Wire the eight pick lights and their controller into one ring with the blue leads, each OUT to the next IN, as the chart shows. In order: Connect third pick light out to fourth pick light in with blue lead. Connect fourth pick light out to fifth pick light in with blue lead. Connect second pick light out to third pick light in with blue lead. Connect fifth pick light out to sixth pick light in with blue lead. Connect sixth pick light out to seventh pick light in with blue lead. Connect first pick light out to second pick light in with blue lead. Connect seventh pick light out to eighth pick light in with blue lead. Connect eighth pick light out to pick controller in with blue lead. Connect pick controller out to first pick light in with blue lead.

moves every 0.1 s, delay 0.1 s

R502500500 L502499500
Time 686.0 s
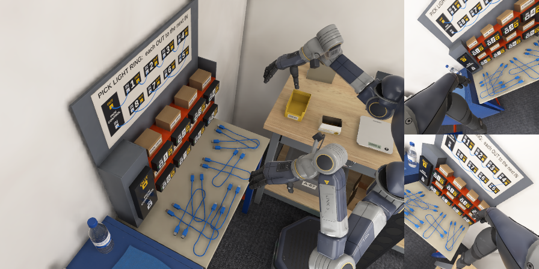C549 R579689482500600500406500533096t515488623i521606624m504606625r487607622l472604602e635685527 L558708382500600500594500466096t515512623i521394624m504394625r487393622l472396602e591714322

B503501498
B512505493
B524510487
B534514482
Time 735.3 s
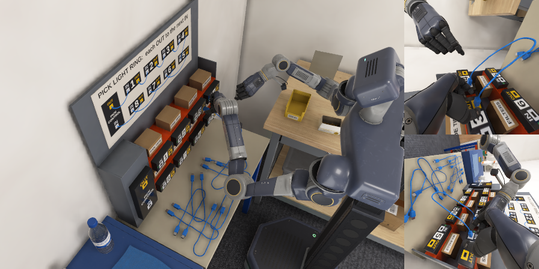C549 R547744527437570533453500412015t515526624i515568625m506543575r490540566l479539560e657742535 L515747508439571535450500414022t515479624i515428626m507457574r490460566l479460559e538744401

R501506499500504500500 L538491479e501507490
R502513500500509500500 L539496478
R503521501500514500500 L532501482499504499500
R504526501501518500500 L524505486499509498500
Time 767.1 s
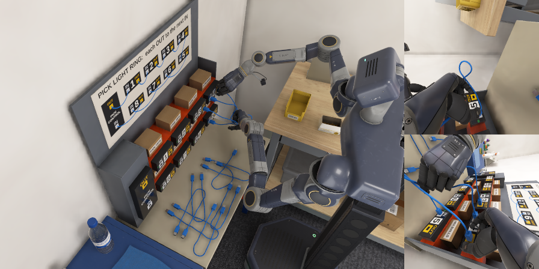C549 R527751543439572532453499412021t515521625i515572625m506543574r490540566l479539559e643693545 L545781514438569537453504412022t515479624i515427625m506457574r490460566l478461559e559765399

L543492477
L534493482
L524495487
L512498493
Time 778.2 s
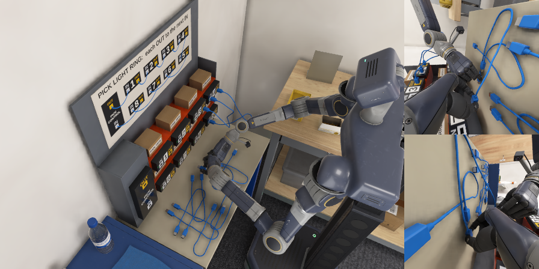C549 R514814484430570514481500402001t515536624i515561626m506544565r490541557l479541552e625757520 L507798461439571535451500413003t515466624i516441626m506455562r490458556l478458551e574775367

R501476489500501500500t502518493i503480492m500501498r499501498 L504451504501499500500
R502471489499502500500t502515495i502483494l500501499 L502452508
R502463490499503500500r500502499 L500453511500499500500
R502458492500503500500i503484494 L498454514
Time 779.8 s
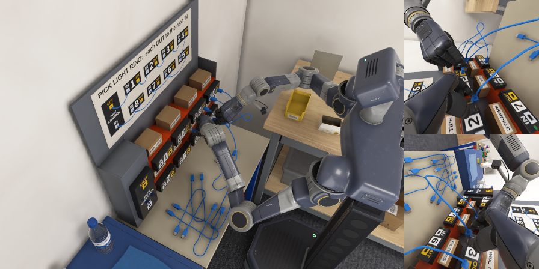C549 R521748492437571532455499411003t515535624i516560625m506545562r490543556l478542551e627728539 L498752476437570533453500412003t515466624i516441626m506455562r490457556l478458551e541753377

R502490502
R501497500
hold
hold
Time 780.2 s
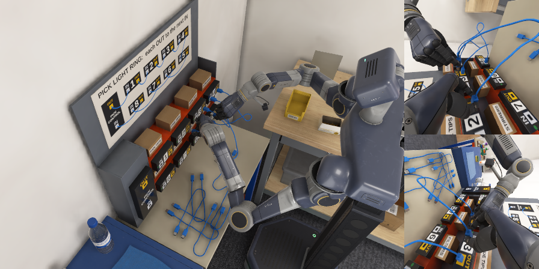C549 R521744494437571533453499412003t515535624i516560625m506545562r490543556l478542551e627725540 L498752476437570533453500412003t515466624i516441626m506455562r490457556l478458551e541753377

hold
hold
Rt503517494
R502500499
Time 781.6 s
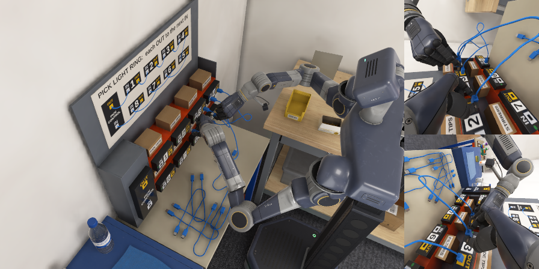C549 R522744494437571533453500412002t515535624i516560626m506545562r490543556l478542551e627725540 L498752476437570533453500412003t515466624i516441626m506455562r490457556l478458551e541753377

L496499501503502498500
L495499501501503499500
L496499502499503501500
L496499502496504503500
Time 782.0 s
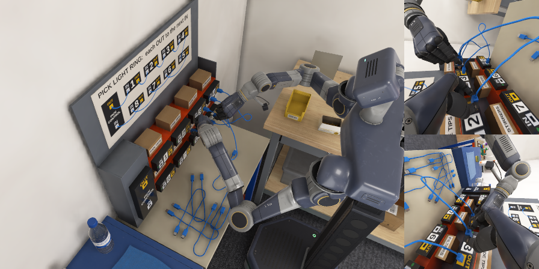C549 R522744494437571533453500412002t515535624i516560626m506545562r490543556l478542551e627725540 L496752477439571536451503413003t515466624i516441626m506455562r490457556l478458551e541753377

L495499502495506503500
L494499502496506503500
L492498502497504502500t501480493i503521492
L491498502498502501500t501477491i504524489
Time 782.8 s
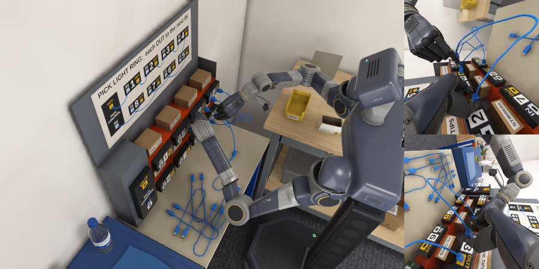C549 R522744493437571533453500412002t516535624i516560626m506545562r490543556l478542551e627725540 L493751478440571537442493419002t519465624i517441626m506455562r490457556l478458551e536747380

L491498503t499468485
L492498500
L491500499t500468484
L495500499503497500500
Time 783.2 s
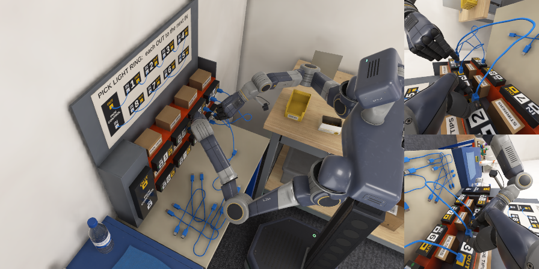C549 R522744493437571533453499412002t516535624i516560626m506545562r490543556l478542551e627725540 L492751479441572537441493419002t520464624i516441626m506455562r490457556l478458551e536746381

L499500499504494499500
L503501499505493498500
L505501498505494498500
L505500498504496498500
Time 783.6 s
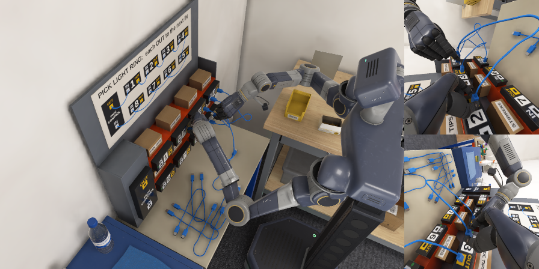C549 R521744494437571533453499412002t516535624i516560626m506545562r490543556l478542551e627725540 L492751479440571536446498416002t518465624i516441626m506455562r490457556l478458551e538749380

Lt503470486i506531484
Lt505468485i507532483
Lt505467484i507534482
hold
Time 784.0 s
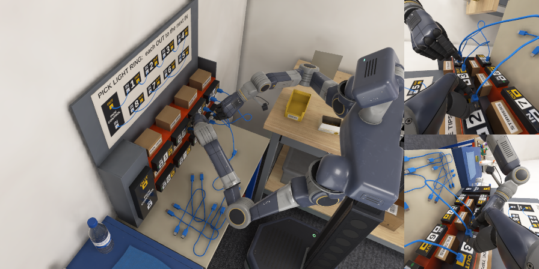C549 R521744494437571533453499412002t516535624i516560626m506545562r490543556l478542551e627725540 L493752478440571537449501414002t516465624i516441626m506455562r490457556l478458551e539751379

Lt506467483
R502499499
hold
R502498499
hold
R502499499
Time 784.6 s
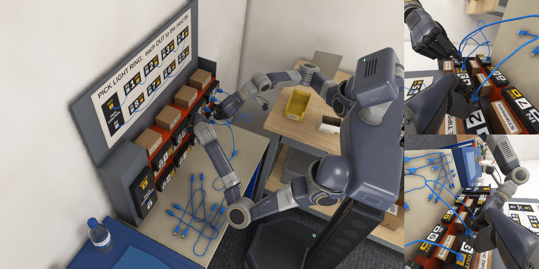C549 R522744494437571533453500412002t516535624i516560626m506545562r490543556l478542551e628725540 L493752479439571537450501414002t516465624i516441626m506455562r490457556l478458551e539751379

L504499499500500500500
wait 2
Lt507466483i507533482
hold
Lt503482493i503518493
Lt499500500i500501500
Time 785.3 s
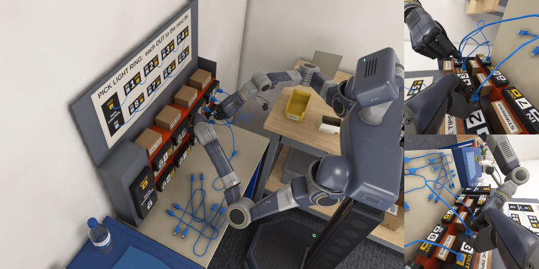C549 R522744494437571533453500412002t516535624i516560626m506545562r490543556l478542551e628725540 L493751479439570537450501414002t517465624i516441626m506455562r490457556l478458551e539751379

Lt500501500i500499500
Lt500502500i500498500
Lt501503499i500497499
Lt500507499i499493499m500500502r500501502l500501501
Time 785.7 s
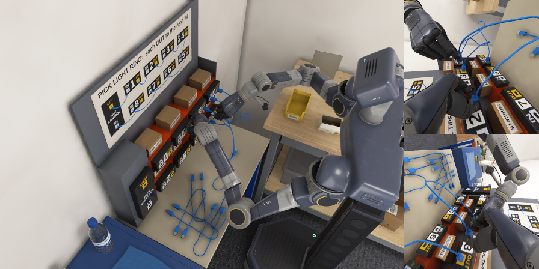C549 R522744494437571533453500412002t516535624i516560626m506545562r490543556l478542551e628725540 L493751478439571537450501414006t516468624i515439626m506455562r490457556l478458551e539751379

Lt499512500i499489500m500501507r500500504l501503503
Lt499509501m500501505r500501503l500501504
Lm500501507r500502506l501501503
Lt500501500m500500505l501500506
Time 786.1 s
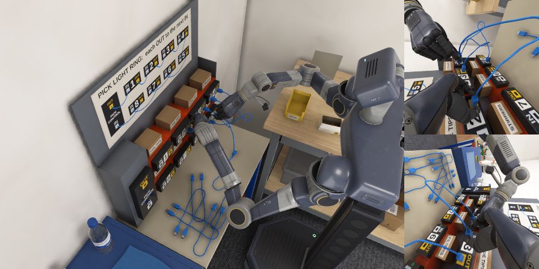C549 R522744494437571533453500412002t516535624i516560626m506545562r490543556l478542551e628725540 L493752478440571537449501414021t515478624i515429626m506456567r490458559l478460553e539751379

Lm500500505r500500503
Li500501500r500500502
Lm500500502r500500502l500500501
hold
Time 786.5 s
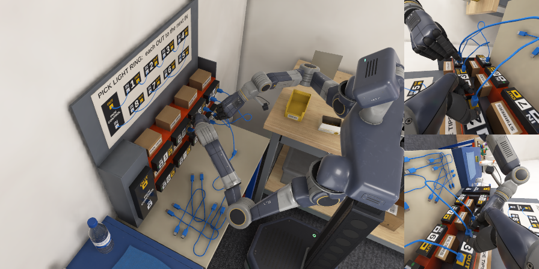C549 R522744494437571533453500412002t516535624i516560626m506545562r490543556l478542551e628725540 L493751478439571537449501414022t515479624i515427626m507457573r490459564l479461559e539751379

R497502497 L504496497500499500500
R489508494 L510490494499498501500r500500501
R480513493 L513488486499497501500
R473515495501500500500 L514490475
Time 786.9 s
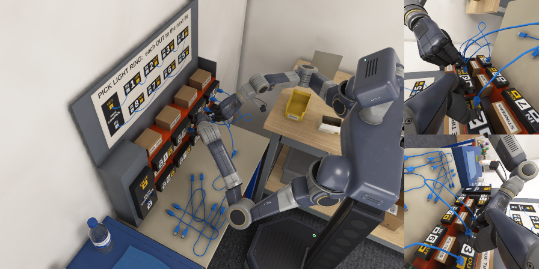C549 R518747492437571533453499412002t516535624i516560626m506545562r490543556l478542551e625726539 L496749477438570535451500413022t515479624i515428626m507457574r490460566l479461559e539751379

R473513498e478499491 L512496463500498500500e509509476
R478507501t504520493i503481493 L510500455
R486501503t504524491i503478491 L508503452
R495499502t503517494i502484494 L507504451
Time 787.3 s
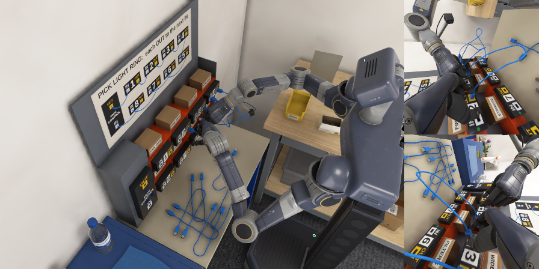C549 R507751492438571533453501412002t516535624i516560626m506545562r490543556l478542551e617726536 L500748460437570533453500412022t515479624i515428626m507457574r490460566l479461559e544755369

L503506452
L497507453
Rt501516494 L493507460
L492506471
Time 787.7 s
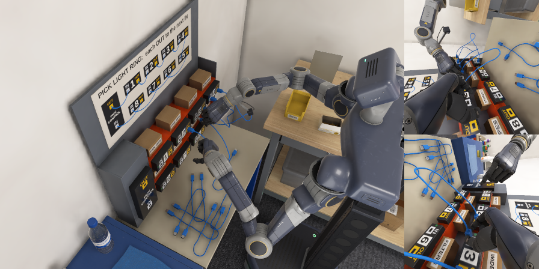C549 R507751493437571533453500412002t517535624i515561626m506545562r490543556l478542551e616726536 L500750440437570534453501412022t515479624i515428626m507457574r490460566l479461559e554762359

L494504483
L497501493
L500499499499500500500
L501499500
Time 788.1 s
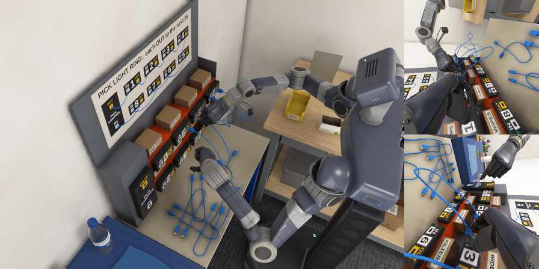C549 R506751493437571533453500412002t517535624i515561625m506545562r490543556l478542551e616726536 L498752434437570534453500412022t515479624i515428626m507457574r490460566l479461559e557763356

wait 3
R501499500 L502499501
hold
hold
R501500500t500516494 L501500500
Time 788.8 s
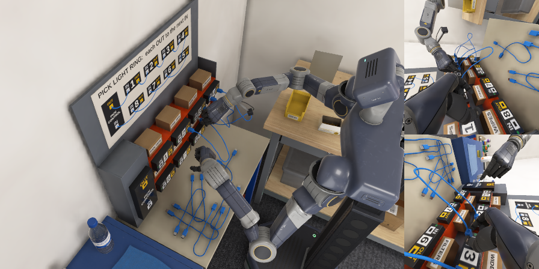C549 R506751493437571533453500412002t517535624i515561625m506545562r490543556l478542551e616726536 L498752434437571533453500412022t515479624i515428626m507457574r490460566l479461559e556763356

hold
hold
hold
R501499501500499500500
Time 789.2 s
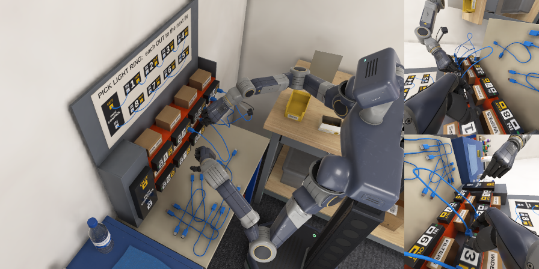C549 R506751493437570533453500412002t516535624i515561625m506545562r490543556l478542551e616726536 L498752434437571533453500412022t515479624i515428626m507457574r490460566l479461559e557763356

R500498501501498499500
R500498502501497499500
R500499501501497500500
R499499502502497500500
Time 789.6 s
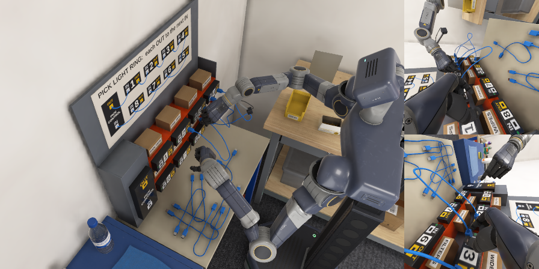C549 R506751493437571532456502410002t516535624i515561625m506545562r490543556l478542551e615725536 L498752434437571533453500412022t515479624i515428626m507457574r490460566l479461559e557763356

R497499502503497499500
R496499503504496498500
R495499503505495497500
R495499504505495498500
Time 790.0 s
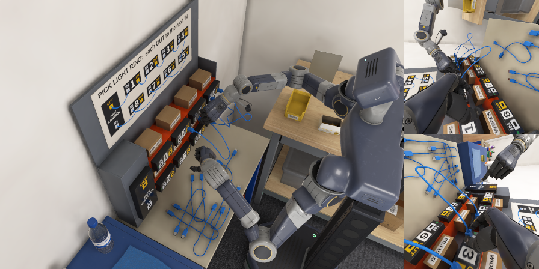C549 R504751495437571532460506408002t516535624i515561625m506545562r490543556l478542551e614724535 L498752434437571533453500412022t515479624i515428626m507457574r490460566l479461559e557763356

R494498506504496499500t499520493i503480493
R493499508502497499500t498523491i504477490
R493499508t499526489i505473488
R493499509501500500500t499528488i506470486
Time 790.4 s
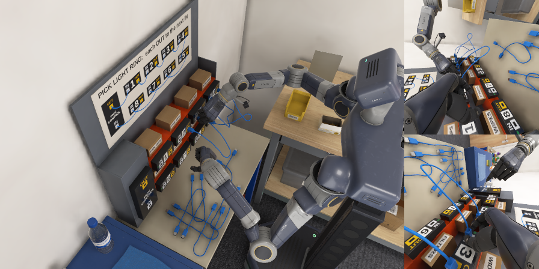C549 R503751495437571531467512406002t518536624i515561626m506545562r490543556l478542551e611722534 L498752434437570533453500412022t515479624i515428626m507457574r490460566l479461559e557763356

R492499510t498531485i506467483
R492499509t498532485i506465482
R491498508t500532484i506466483
R492499509
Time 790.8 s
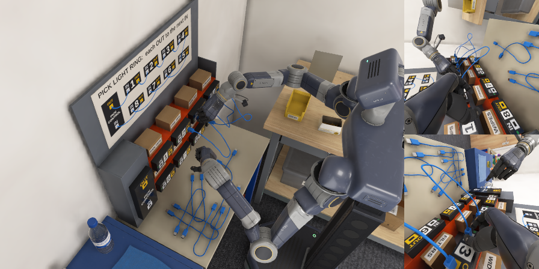C549 R502750496437572531469513406001t520537624i516561626m506545562r490543556l478542551e610721534 L498751433437570533453500412022t515479624i515428626m507457574r490460566l479461559e556763356

R495500509
R498500505499503503500
R501501501498506503500
R503501499496507503500
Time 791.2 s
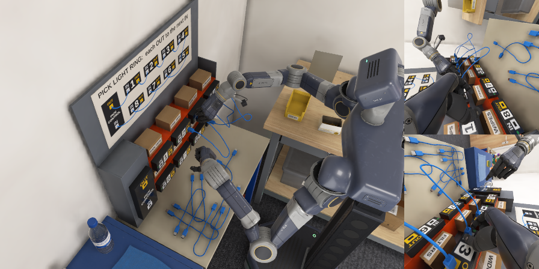C549 R501750496437571531467511406001t520538624i516561626m506545562r490543556l478542551e610722534 L498752434437570533453500412022t515479624i515428626m507457574r490460566l479461559e556763356

R504501497495507503500
R504501497496504502500
Rt502529486i506468484
Rt502524489i505473488
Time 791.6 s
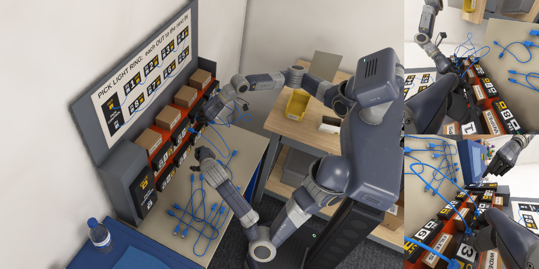C549 R502751496437571532459505409001t517537624i516561626m506545562r490543556l478542551e613724535 L498752434437571533453500412022t515479624i515428626m507457574r490460566l479461559e556763356

Rt503528487i506470486
Rt502523491i504476490
Rt501508498i502491498
R503500498500500500500t500499500i497501500
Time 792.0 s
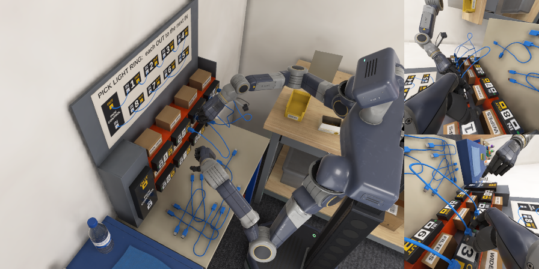C549 R502751496437571532459504409002t518536624i523561626m506545562r490543556l478542551e613724535 L498752434437571533453500412022t515479624i515428626m507457574r490460566l479461559e557763356

Rt499499499i491503499
Rt501498499i497504499
Rt501497499i499504499
Rt500487500i499511500m500499505r500498504l500498504
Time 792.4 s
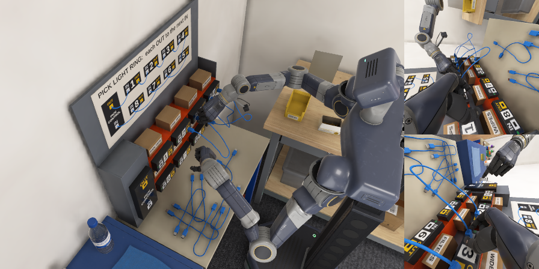C549 R503751495437571532459504409007t517533624i516564625m506545562r490543556l478542551e613724535 L498752434437571533453500412022t515479624i515428626m507457574r490460566l479461559e557763356

Rt499488500i499508500m500499506l500499503
Rm500500506r500498507l501498506
Rt499497500m500500506r500500504
Rm500500506r500500502l500500503
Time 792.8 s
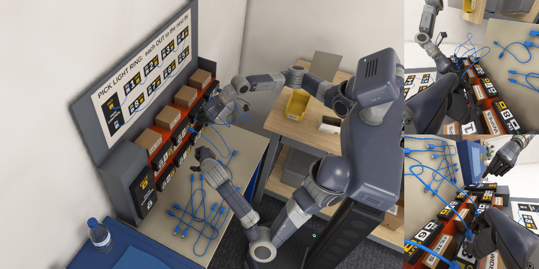C549 R502751495437571532459504409022t516521624i515573625m506544568r490541561l478540556e613724535 L498752434437571533453500412022t515479624i515428626m507457574r490460566l479461559e557763356

Ri500499500m500500502r500500502l500500502
Rm500500502r500500502l500500502
Rm500500502
R502498499m500500502r500500502
R508493497
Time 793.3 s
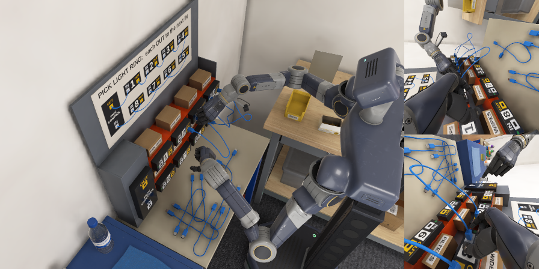C549 R502751495437571532459504409022t516521624i515572625m506543574r490541564l478540559e613724535 L498752434437571533453500412022t515479624i515428626m507457574r490460566l479461559e557763356

R514487494r500499501
R516487493499500502500r500499501
R516490493498500505500
R517494494496499509500
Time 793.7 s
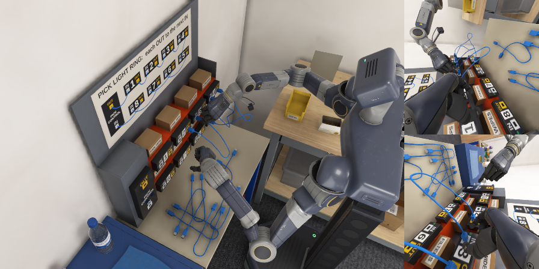C549 R508747493435570531459503409022t516521624i515572625m506544574r490540566l478540559e616723537 L498752434437571533453500412022t515479624i515428626m507457574r490460566l479461559e557763356

R518496493494498512500
R519498493493498514500e531527501
R520498492492499515500
R521498492492499515500
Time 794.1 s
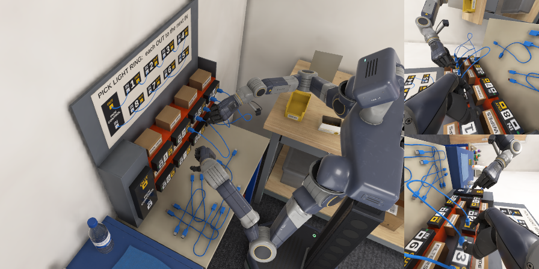C549 R515745490423559524462487409022t516521624i515572625m506544574r490540566l478540559e627732538 L498752434437571533453500412022t515479624i515428626m507457574r490460566l479461559e557763356

R521498491492498515500
R520498492493498515500
R518499492493498514500
R514499494495499511500e521506497
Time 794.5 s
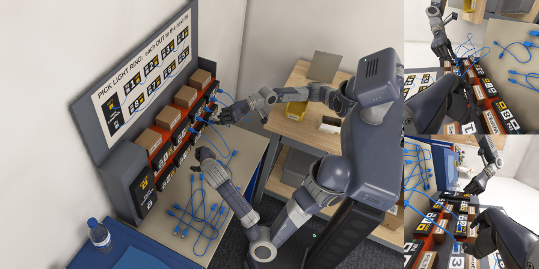C549 R523743486411542516469468410022t516521624i515572625m506544574r490540566l478540559e642745534 L498752434437571533453500412022t515479624i515428626m507457574r490460566l479461559e557763356

R510499496496500507500e513499501
Re506498502
R502499499
hold
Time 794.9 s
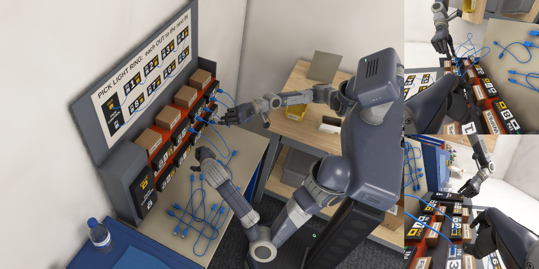C549 R526743485407535514473461412022t516521624i515572625m506544574r490540566l478540559e649747533 L498752434437571533453500412022t515479624i515428626m507457574r490460566l479461559e557763356

hold
R501499499500500501500
R501496497499500503500
R500490494497500504500
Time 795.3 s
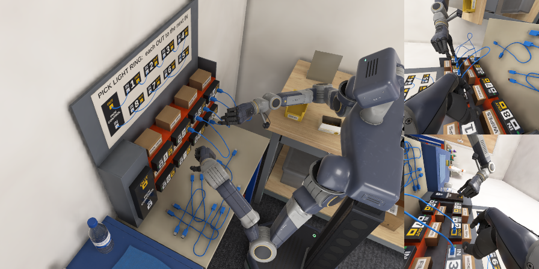C549 R526743485407534514473461412022t516521624i515572625m506544574r490540566l478540559e649747533 L498752434437571533453500412022t515479624i515428626m507457574r490460566l479461559e557763356

R499483491496500507500
R498477489494500510500e493501499 L501499499
R498471489492502513500e492501500
R499467490490504514500e490504497
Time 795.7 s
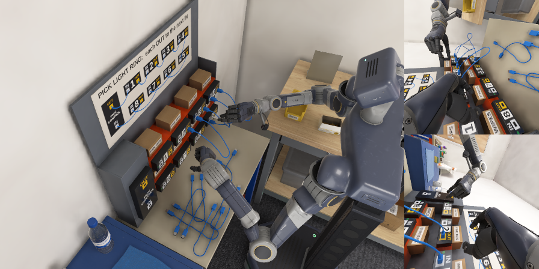C549 R525734481403523512478451416022t516521624i515572625m506544574r490540566l478540559e648748532 L498752434437571533453500412022t515479624i515428626m507457574r490460566l479461559e557763356

R500465493488506514500e490507495
R501467498487510514500e489507494
R502472505486513511500
R502479511486516508500
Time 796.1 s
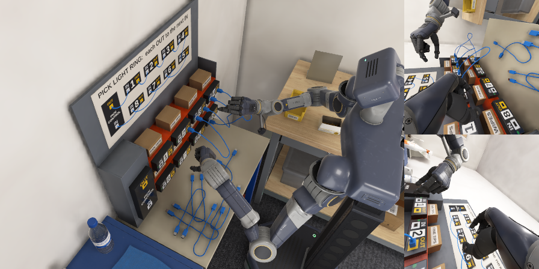C549 R524720480402506521480433429022t516521624i515572625m506544574r490540566l478540559e644750531 L498752434437571533453500412022t515479624i515428626m507457574r490460566l479461559e556763356

R502489516486518503500
R504501519486520498500
R505514520487521492500e487508491
R508527517489521486500e487507492
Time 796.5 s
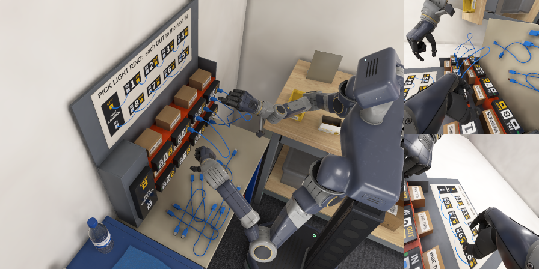C549 R525718489412513545464420452022t516521624i515572625m506544574r490540566l478540559e639754527 L498752434437571533453500412022t515479624i515428626m507457574r490460566l479461559e557763356

R511538513491519481500e488507491
R516545507493517476500e489507490
R521549502496514472500e489507490
R525549497498510470500e490506491
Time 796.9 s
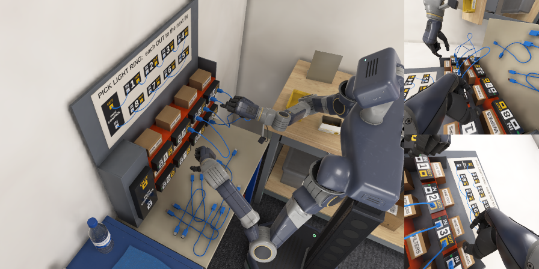C549 R531736494435543563431432476022t516521624i515572625m506544574r490540566l478540559e634757523 L498751434437571533453500412022t515479624i515428626m507457574r490460566l479461559e557763356

R529547493499507470500e490506491
R531542490501504471500
R531537489502501473500
R530530490502499476500
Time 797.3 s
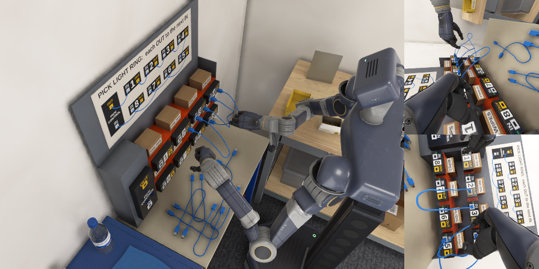C549 R545757491465565567407469482022t516521624i515572625m506544574r490540566l478540559e631760520 L498752434437571533453500412022t515479624i515428626m507457574r490460566l479461559e557763356

R527523492502499479500
R522516493502499483500
R515510495501499489500
R509505497501499494500
